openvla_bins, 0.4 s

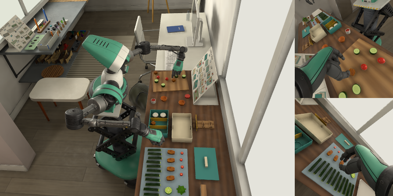R 51 262 1402, 6 72 69, 99 -10 2, 13, tips 15 33 125, 24 61 125, 6 61 125, -10 40 66, -21 39 59. L 218 -197 2004, -12 60 79, 30 -74 60, 27, tips 15 -18 124, 15 -76 125, 7 -43 74, -10 -40 66, -22 -39 59. Base. Camera 2214, -7 -72 -69

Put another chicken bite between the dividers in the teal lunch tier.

128 128 128 128 128 128 35 128 128 128 128 128 128 128 128 128 128 128 128 128 128 128 131 133 147 129 125 126 72 128 128 128 128 128 128 128 128 128 128 128 128 128 128 128 128 128 128
